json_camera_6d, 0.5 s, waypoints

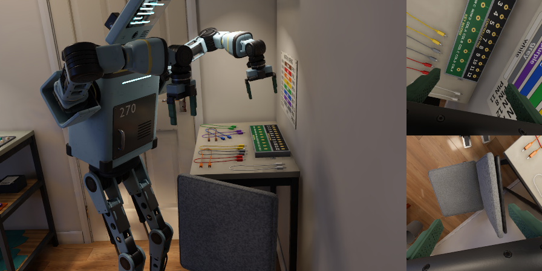R -67 -65 1248, 6 95 32, 52 -30 80, 110. L 277 -195 1680, 21 92 32, 97 -24 4, 110. Base. Camera 637, -6 -95 -32
{"right": {"position": [-0.067, -0.065, 1.248], "rotation": [-0.849, -0.118, 0.515, 0.524, -0.303, 0.796], "gripper": 0.110}, "left": {"position": [0.277, -0.195, 1.680], "rotation": [-0.108, -0.299, 0.948, 0.971, -0.235, 0.036], "gripper": 0.110}, "base": [0.000, 0.000, 0.000]}

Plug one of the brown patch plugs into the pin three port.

{"right": {"position": [-0.067, -0.065, 1.248], "rotation": [-0.849, -0.117, 0.515, 0.524, -0.302, 0.796], "gripper": 0.110}, "left": {"position": [0.284, -0.174, 1.738], "rotation": [0.443, -0.406, 0.799, 0.848, -0.101, -0.521], "gripper": 0.110}, "base": [0.000, 0.000, 0.000]}
